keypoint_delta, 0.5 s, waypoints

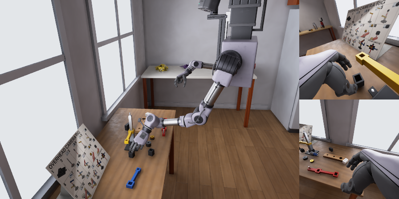R 244 599 1747, -12 88 -45, -97 0 26, 48, tips 15 16 124, 23 78 126, 5 79 125, -11 40 66, -27 38 59. L -141 818 1161, -39 91 17, 41 0 91, 51, tips 15 -14 124, 23 -80 125, 5 -80 125, -11 -40 66, -27 -38 59. Base. Camera 897, -2 38 92, 100 5 0

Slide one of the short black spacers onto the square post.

R500500500505500498496500501t500500500i501500500m500500500r500500499l500500500 L482541508501501504497501496t500500500i500500500r500500500l500500500 B500500500
